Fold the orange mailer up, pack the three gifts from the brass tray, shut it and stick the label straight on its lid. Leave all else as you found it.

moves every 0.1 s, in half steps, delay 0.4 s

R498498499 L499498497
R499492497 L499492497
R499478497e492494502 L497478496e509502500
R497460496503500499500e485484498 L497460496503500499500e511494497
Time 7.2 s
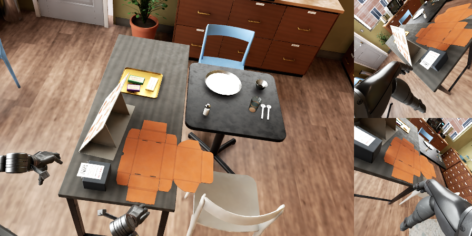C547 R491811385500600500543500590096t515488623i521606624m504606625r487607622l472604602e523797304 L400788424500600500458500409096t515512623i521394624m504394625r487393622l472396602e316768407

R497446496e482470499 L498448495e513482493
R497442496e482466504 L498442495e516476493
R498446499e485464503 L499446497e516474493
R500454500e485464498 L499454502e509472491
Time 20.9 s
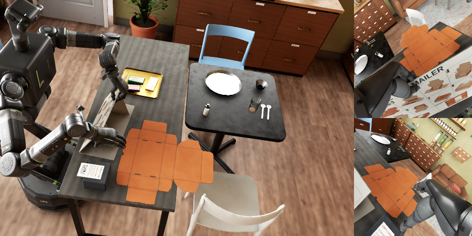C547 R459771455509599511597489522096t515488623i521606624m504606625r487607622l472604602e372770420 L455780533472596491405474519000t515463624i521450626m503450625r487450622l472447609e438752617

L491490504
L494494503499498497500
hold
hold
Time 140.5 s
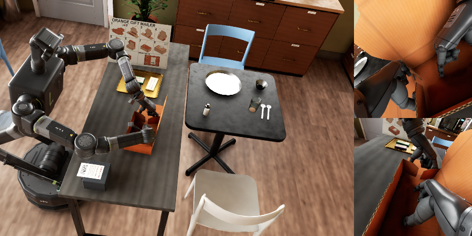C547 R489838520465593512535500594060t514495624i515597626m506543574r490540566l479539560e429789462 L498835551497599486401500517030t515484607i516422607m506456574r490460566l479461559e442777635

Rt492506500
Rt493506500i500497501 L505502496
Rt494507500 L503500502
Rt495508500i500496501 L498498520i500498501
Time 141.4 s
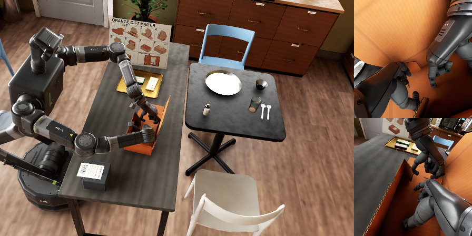C547 R489839520466593512534501594063t512494623i515600625m506543574r490540566l479539560e429789462 L501834546498599486401500517029t516484607i516422608m506456574r490460566l479461559e444776630

Ri499491502 L519494609510524487500e449498575
Rt497511502 L523502607510522487500e454502561
Rt497511502i499490502 L522526592508516491500e463512546
Rt498512502 L518542570505512496500e478518527
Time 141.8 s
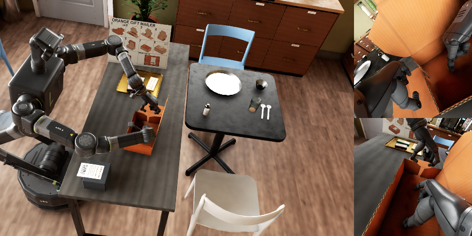C547 R489839520466593511534501594063t512494623i515600625m506543574r490540566l479539560e429789462 L502832567502599490404505527030t516484607i516421607m506456574r490460566l479461559e436774647

Rt499512502i500489502 L508528534504506497500
Rt499513502 L502508508
L499498497
Ri499488501
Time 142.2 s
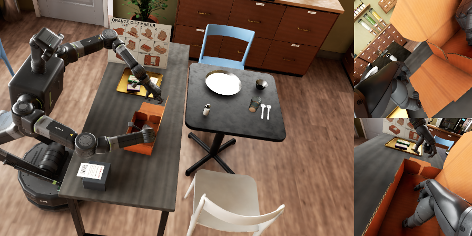C547 R489839520466593512534501594062t513494624i515599625m506543574r490540566l479539560e429789462 L507835588509599495409510540030t516484607i516422608m506456574r490460566l479461559e428776658

Rt500513501
Ri499487501
Rt500514502 L497500496
Rt500515502i499486502
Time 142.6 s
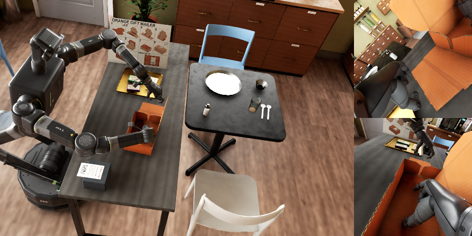C547 R490839520466593512534501594062t513494624i516599625m506543574r490540566l479539560e429789462 L508837591510599496410510542030t516484607i516422608m506456574r490460566l479461559e427776658

hold
Rt501516502
Ri499486502
hold
Ri498485502 L498508499
Rt502517502 L498524499
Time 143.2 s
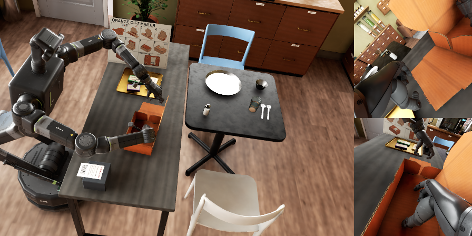C547 R490839520466593512534500594062t514494624i515598625m506543574r490540566l479539560e429789462 L507837591510599496410510542030t516484607i516422608m506456574r490460566l479461559e427776658

R491532495 L500530500
L500526500
Rt503518502i499485501 L500514500
L498506499
Ri499485501
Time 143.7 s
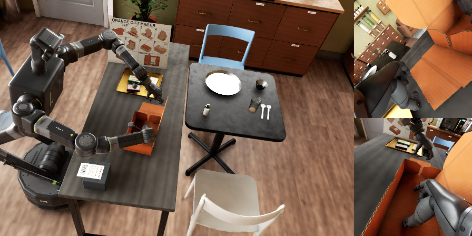C547 R490838520466593512533500594062t513494624i515598625m506543574r490540566l479539560e429789462 L507841591509599496410510542030t516484607i516422608m506456574r490460566l479461559e427777658

Rt503519502
hold
Rt502518502
R491532495
Rt500515502 L499502493
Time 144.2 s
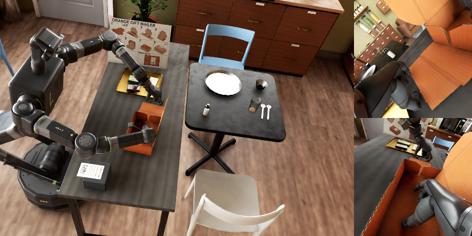C547 R490838520466593512533500594060t514494624i515596625m506543574r490540566l479539560e430789462 L507843591510599496410510542029t516484607i516422608m506456574r490460566l479461559e428779658

L497500485t500501500
Rt498511501 L497500485
Rt497510501 L497500489
Rt496509501i499488502 L498496495
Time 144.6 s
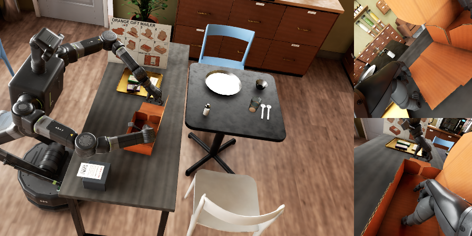C547 R490838520466593512534500594055t518500625i515595625m506543574r490540566l479539560e430789462 L507843591510599496410510542029t516484607i516422608m506456574r490460566l479461559e428779658

Rt495508500 L498492495
Rt494507500 L498484495
Rt494506500i499490501 L498478495t502500500
Rt494505500 L499472490t503500500
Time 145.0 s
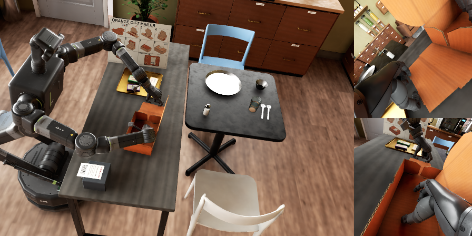C547 R490838520466593512534500594053t518501626i515595625m506543574r490540566l479539560e430789462 L507843589509599496410510542030t514484607i516422608m506456574r490460566l479461559e428779657

Rt493505500 L499468486
Rt493504500i500491501 L496462479
Rt492504499i500492500 L495460472t504500500e507478492
Ri500493500 L495462465t505500500
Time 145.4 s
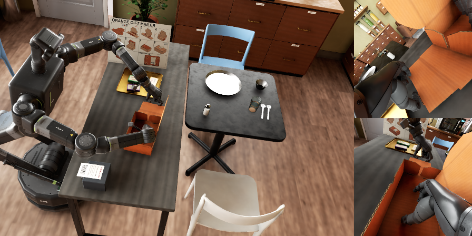C547 R490838520466593513534500594054t518500625i514594626m506543574r490540566l479539560e429789462 L507840589510599496410510542030t514484607i516422608m506456574r490460566l479461559e428778657

Rt491503499i500494500 L494464458
Rt491503500 L492470457t499500500
Rt490502500i500493501 L491476454
Rt490501500i500494501 L493484450
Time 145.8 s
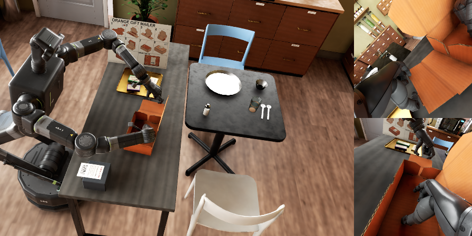C547 R490838520466593513534499594054t517499625i514594626m506543574r490540566l479539560e429789462 L506833585510599496410511542030t516484607i516422608m506456574r490460566l479461559e430774656

L494490449
Rt489500499 L495496460
Ri501495501
hold
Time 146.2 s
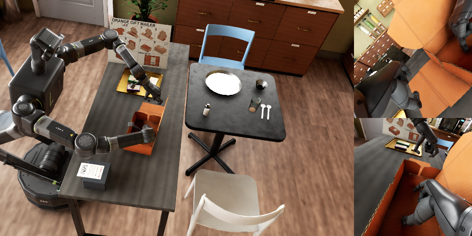C547 R489838520466593513534500594054t517500625i514595625m506543574r490540566l479539560e429789462 L505827576510599496410510542030t516484607i516422608m506456574r490460566l479461559e433772651

Rt488499499i500496501
Ri501496501
Ri501497501 L502502508
Rt488499499i501498501 L507508525
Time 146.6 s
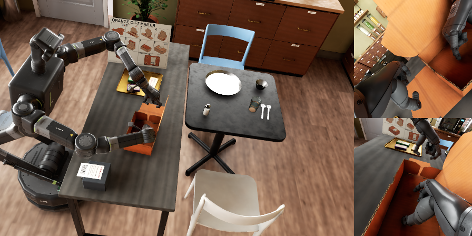C547 R489838520466593513535500594054t517500625i515594625m506543574r490540566l479539560e429789462 L504827570510599496410510541030t516484607i516422608m506456574r490460566l479461559e435772648

Rt487499499 L511518550500502500500e481504526
Rt487498498 L517530572e474508534
Rt486497498i500499500 L519540577500502500500e474514534
L516552569
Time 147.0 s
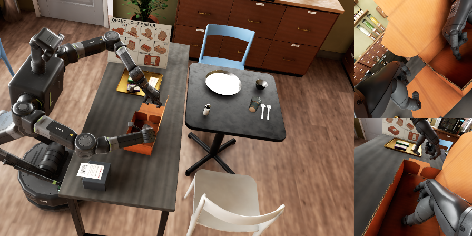C547 R490838520466593513535500594054t517500625i515594626m506543574r490540566l479539560e429789462 L504827572510599496410510542030t516484607i516422608m506456574r490460566l479461559e434773650

Rt486497498i501500500 L512546544500502500500
Rt486497498i501501500 L505538519
Rt486496497 L502528501
Rt485496497i501502499 L499524497
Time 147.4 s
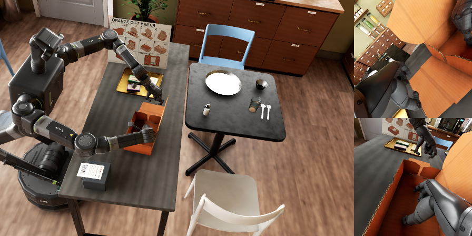C547 R489838520466593513535500594054t516500625i515594626m506543574r490540566l479539560e429789462 L508834586509599496410510543030t516484607i516422608m506456574r490460566l479461559e429776656

L499514497
Rt485495497
Ri500502500
L501504498
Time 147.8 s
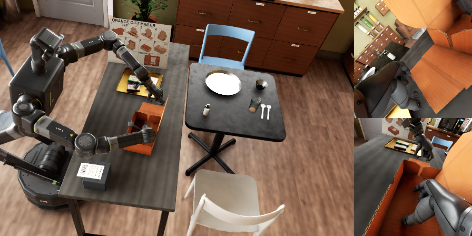C547 R489838520466593513535500594055t516499625i515595626m506543574r490540566l479539560e429789462 L509842590509599496411510543030t516484607i516422608m506456574r490460566l479461559e429779657

hold
hold
Rt488497499 L499502490
Rt490498499 L496502482
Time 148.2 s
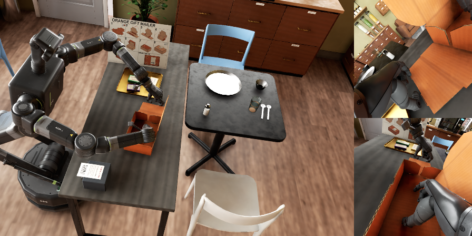C547 R489838520466593513535500594056t515499624i515596625m506543574r490540566l479539560e429789462 L509843590509599496410510543030t516484607i516422608m506456574r490460566l479461559e429779656

Rt493500500 L496500482
Rt495502500 L499500490
Rt497504501i499502500 L499496493
Rt499506501 L498492495
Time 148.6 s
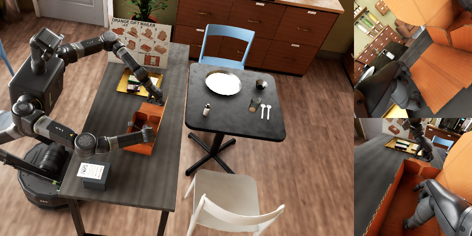C547 R489838520466593512535501594061t509494623i516596625m506543574r490540566l479539560e429789462 L509843589509599496410510543030t516484607i516422608m506456574r490460566l479461559e429779656

Rt500507501 L499484493t503500500
Rt501508501i498502499 L499476493
Rt502508502 L498470487t504500500
Rt502509502i497501499 L498464483
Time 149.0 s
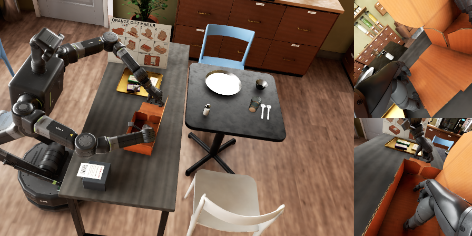C547 R489838520466593512534500594063t508491623i516596626m506543574r490540566l479539560e429789462 L508843588509599496411510544030t514484607i516422608m506456574r490460566l479461559e429779656

Rt504510502 L496460475t505500500
Rt505511502 L495460468e509478489
Rt506512502 L493462459t507499499
Rt506513503i496500500 L491466454
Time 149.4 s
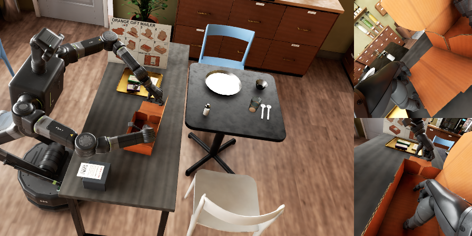C547 R489838520466593511534501594063t509492623i516597625m506543574r490540566l479539560e430789462 L508839588509599496411510543030t514484607i516422608m506456574r490460566l479461559e429778656

Rt507514503 L489474446
Rt508514503i496499500 L490484440t508500499
R494532499t510515502 L490496440
Rt509515502i496498499 L492506445t506501500
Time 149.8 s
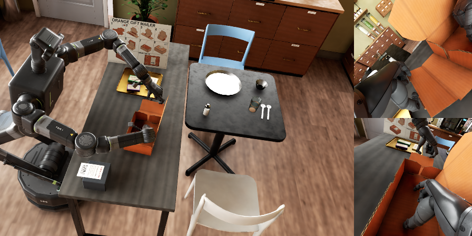C547 R489838520466593511533501594063t510493623i516598625m506543574r490540566l479539560e430789462 L507830583510599496411510544030t513484607i516422608m506456574r490460566l479461559e431773654

Rt508515502 L495510465t503502500
Ri497496500
Lt500503501
Ri496495501
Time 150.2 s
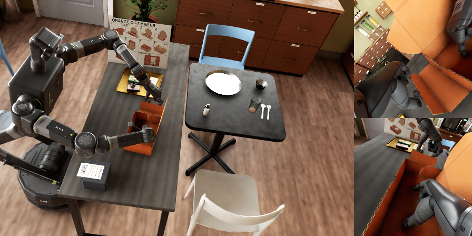C547 R489838519466593511533501594061t513495624i515599625m506543574r490540566l479539560e430789463 L505826572509599495411510544028t520482606i516422608m506456574r490460566l479461559e435772648

Rt500511501i496495501 L500506500t499503501
Rt499509501i497494501 L498506503t498504501
Rt497508501 L491500520500492509500t497504501
Rt495506500 L485492542496484516500t496504500e483486522
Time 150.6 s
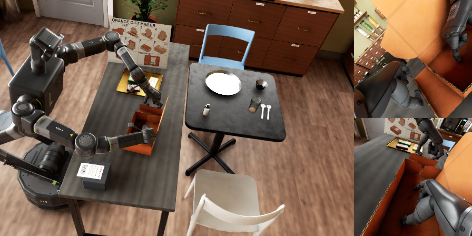C547 R489839519466593512533500594057t520499625i515599625m506543574r490540566l479539560e429789462 L505826569509599495411510544028t522482606i516422608m506456574r490460566l479461559e435772647

Rt494505500 L486490575487474520500t495503500e465492547
Rt492505500i497495500 L490492600479468518500t496501499e449502563
Rt491504500 L496498589479472513500t498500499
Rt490504500 L500498557484482507500t500498499
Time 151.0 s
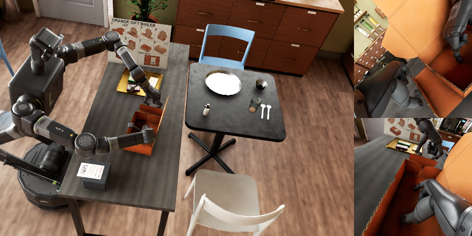C547 R489839520466593513533499594054t522501625i515597625m506543574r490540566l479539560e429789462 L504826572505600495409507540031t519485607i516422607m506456574r490460566l479461559e434771650

Rt490504500i498495501 L501502526493492505500
Rt489504500
Rt488503500 L502498497500500500500
Rt487503500i499496501
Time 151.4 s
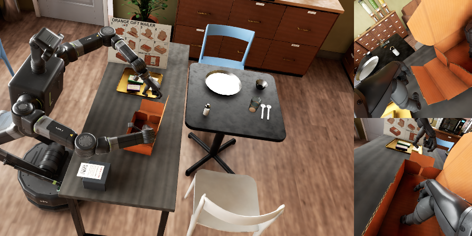C547 R489839520466593513534499594055t520500625i514596625m506543574r490540566l479539560e429789462 L502824589497598482402500521031t515486607i516422608m506456574r490460566l479461559e425772660

L501500498
Rt485503499 Lt501501503i499497505
Rt485502498 Lt504509512i498489514
Rt484502498i500497500 Lt500518517i499479516
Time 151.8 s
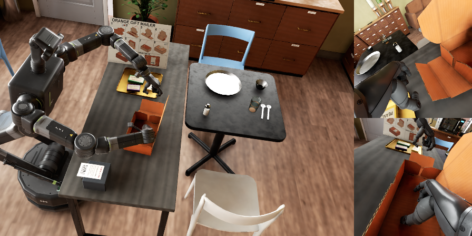C547 R489838520466593513534499594055t519499625i514595626m506543574r490540566l479539560e429789462 L502824591496598480402500519030t515484607i516422608m506456574r490460566l479461559e424772661

Rt484502498 Lt499523513i501477510
Rt484502499i500498500 Lt497518505i501486503
Rt484502499 Lt499510500i501494499
Lt499505499
hold
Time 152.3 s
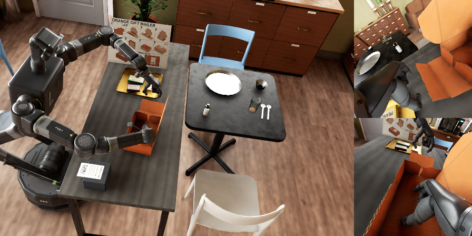C547 R489838520466593513535499594056t518498624i514595626m506543574r490540566l479539560e429789462 L502825591496598480402500519051t517497622i514405624m506456574r490460566l479461559e424773661

Rt485501498
Ri500499500
hold
Ri500499501
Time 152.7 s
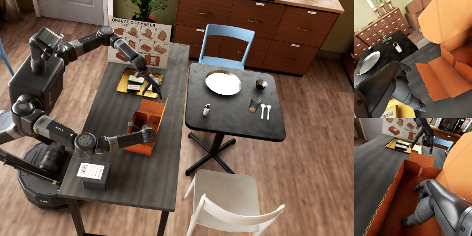C547 R489838520466593513535500594056t516498624i514595625m506543574r490540566l479539560e429789462 L502825591496598480402500519070t515511623i515395624m506456574r490460566l479461559e424773661

hold
Ri500500501
Rt484502499
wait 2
Ri500501499
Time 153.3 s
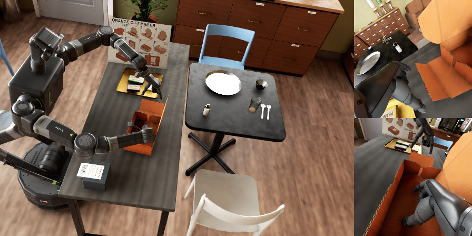C547 R489838520466593513535500594056t516498624i515595626m506543574r490540566l479539560e429789462 L502825591496598480402500519071t515512623i515394623m506456574r490460566l479461559e425772661

Ri501501499
hold
Rt485501497i501501499
Rt484500497
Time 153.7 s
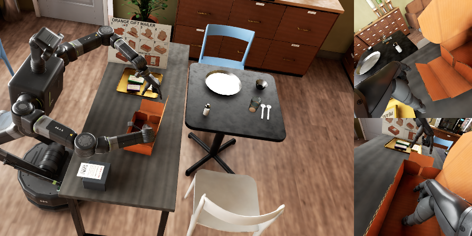C547 R489838520466593513535500594055t515499625i515595626m506543574r490540566l479539560e429789462 L502825591496598480402500519071t515512623i515394623m506456574r490460566l479461559e424773661

hold
hold
Rt485500498
Ri500501501
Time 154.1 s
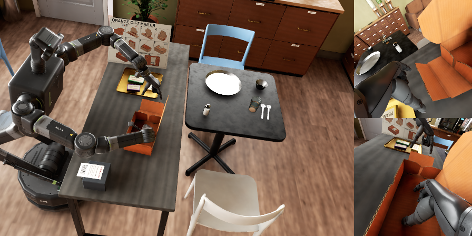C547 R489838520465593512535501594056t516499624i515596625m506543574r490540566l479539560e429789462 L502825591496598480402500519071t515512623i515394623m506456574r490460566l479461559e424773661

Rt485500499
hold
Rt487501499
Ri500502500
hold
Rt488501499
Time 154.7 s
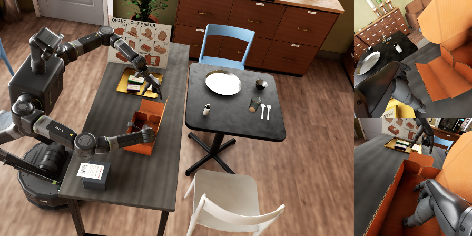C547 R489838520465593512535501594057t514498624i515596626m506543574r490540566l479539560e429789462 L502825591496598480402500519071t515512623i515394623m506456574r490460566l479461559e424772661

hold
hold
Rt489500498
hold
Rt489499498i499502499
Rt489499499
Rt490499499i499502499
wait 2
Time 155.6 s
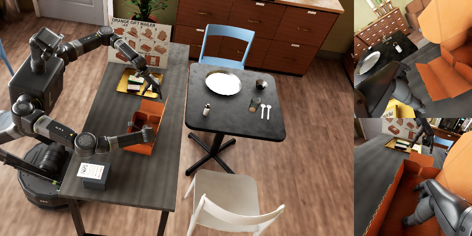C547 R489838520466593512535501594057t514498624i515596626m506543574r490540566l479539560e429789462 L502825591496598480402500519071t515512623i515394623m506456574r490460566l479461559e424773661

Rt491499499i499503499
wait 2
Rt491499499
Rt492499499
hold
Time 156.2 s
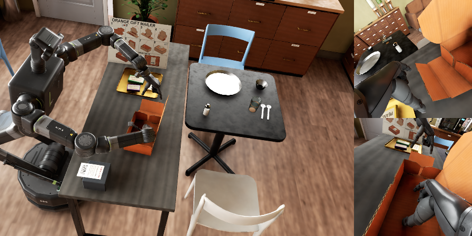C547 R489838520465593512534501594057t515498624i515596625m506543574r490540566l479539560e429789462 L502825591496598480402500519071t515512623i515394623m506456574r490460566l479461559e424773661

hold
Rt492499499
Rt493499499
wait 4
Rt493499500
Ri499502500
Rt494499500
hold
hold
Rt494498499
Ri498503500
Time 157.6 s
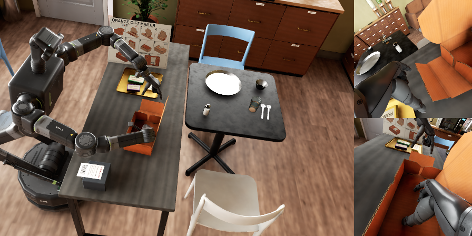C547 R489838520466593512534501594057t515498625i515596626m506543574r490540566l479539560e429789462 L502825591496598480402500519071t515512623i515394623m506456574r490460566l479461559e424772661

hold
Ri498503499
Rt494498499i499503499
hold
Ri500499499 L499498497
Rt494498499
Ri500497499
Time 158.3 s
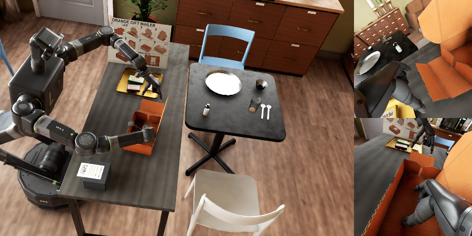C547 R489838520465593512534501594059t516498625i514599626m506543574r490540566l479539560e430789463 L502825591496598480402500519071t515512623i515394623m506456574r490460566l479461559e424773661

Ri500496500 L498508499494504503500t500496501i499511502
Ri500495501 L500538504472518509500t500491501i499516502
Ri500494501 L501562510454530516500t500489501i500517501e487580511
Ri500493502 L505560498455532523500t500488500i500513500e504594489
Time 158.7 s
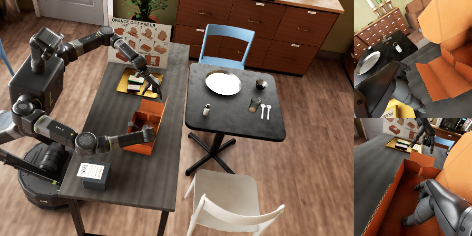C547 R489839520465593511534501594060t516497624i514601624m506543574r490540566l479539560e430789463 L502825591496598480402500519071t515512623i515394623m506456574r490460566l479461559e424772661

Ri500492502 L504544477463530525500t500488500i500512500e527574465
Rt493500500i500492502 L498526455476524519500t500488500i500513500
Rt493501500i500492502 L493518450486514508500t500487500i500512500
Ri500491502 L492508457494506503500t500489500i500510500
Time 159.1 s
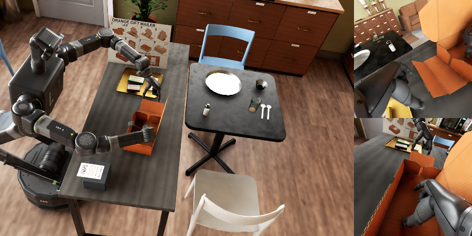C547 R489839520465593511534501594061t516497624i514601624m506543574r490540566l479539560e430789463 L502831591486592464405498531056t515504624i515409625m506456574r490460566l479461559e423780662

Rt493502500i500490502 L494502467t500490500i500505500
L495498476t500491500i500504500
Ri501489502 L495498484501500498500t501499500i501504500
L497492489t501490498i502515497m500500498r500499498l500500499
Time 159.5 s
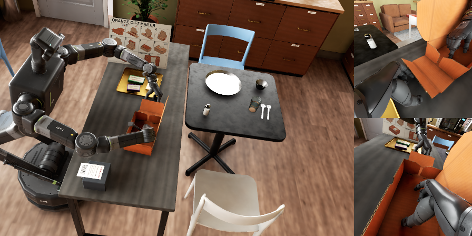C547 R490839521466593512534501594061t516496624i515600624m506543574r490540566l479539560e430789462 L501838584467581452412493547034t515489624i515424625m506456574r490460566l479461559e428791656

Rt492502500i500488503 L496484491498498495500t502480495i503523493m500500497r500500497l501500497
Ri500488502 L494476485494496485500t502478494i503521493m500500497
Rt492503500 L492472482492492477500t499504502i498488503m500500502r500500502l500500501
L490470476491490472500i497479506m500500502r500500502l500500502
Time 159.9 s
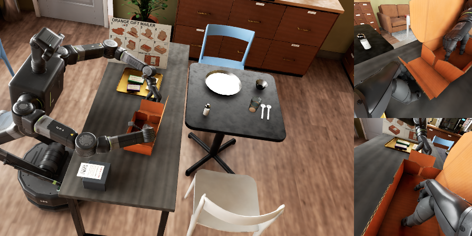C547 R490839521466593512534501594060t516496624i515599625m506543574r490540566l479539560e430789462 L500838579467580451412493548020t515479624i515431625m506456574r490460566l479461559e429792654

Ri500488501 L488466473492494470500i497477505m500500502e476492526
L487464465494506474500t500505501i498481503m500500501r500500501l500500501e491492511
L489464462500518479500i499483502
Rt492506500 L489468459507530479500i499485502
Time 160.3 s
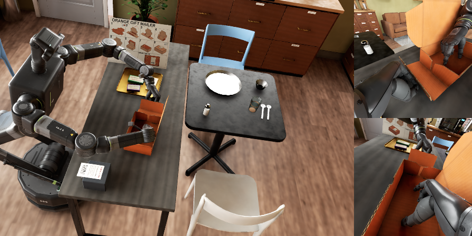C547 R490838521466593512534500594060t516496625i515597625m506543574r490540566l479539560e429789462 L499834576478582446410505544001t516467622i517444622m506456573r490460564l479461558e425791659

L488472456509540475500
L488478456510546474500
Rt492507500i500491502 L490482457509550471500i500497500
L490486457510556469500i501501500
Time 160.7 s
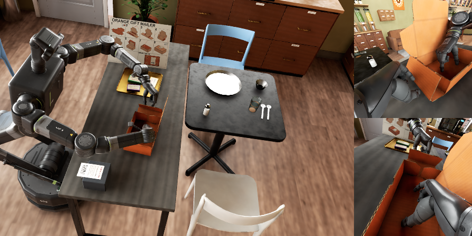C547 R489838521466593513535500594060t515494624i515595625m506543574r490540566l479539560e429789462 L498827572490582444414521547016t515475625i515431625m506456574r490460566l479461559e424790661

Rt492508500i500491502 L491492458509560468500i501504500
Ri500491501 L492498461509562471500i501506500e539508444
L494504462509562471500i501507500e540500437
Rt493508500i500491501 L494508462512558475500i501507499
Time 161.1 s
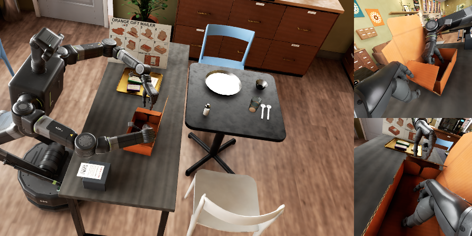C547 R489838520466593513535500594060t515495624i515596626m506543574r490540566l479539560e429789462 L495821563492588454443533575022t515476625i514421626m506456574r490460566l479461559e430793653

Rt492509500 L493516464516550479500i501506499
Ri499492501 L495522472528534483500i500506499
L496524479536520488500
Rt492509501 L497516489526508494500i500504500
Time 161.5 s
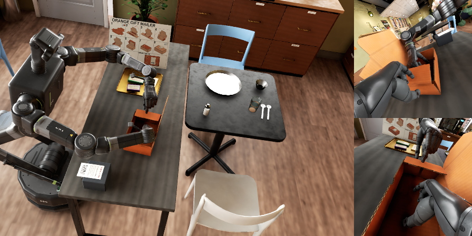C547 R489838520466593513535500594059t516495624i516596626m506543574r490540566l479539560e429789462 L494821556493593463488536593019t515476625i515426626m506456574r490460566l479461559e438794640

Rt492510501
Ri499491501
hold
hold
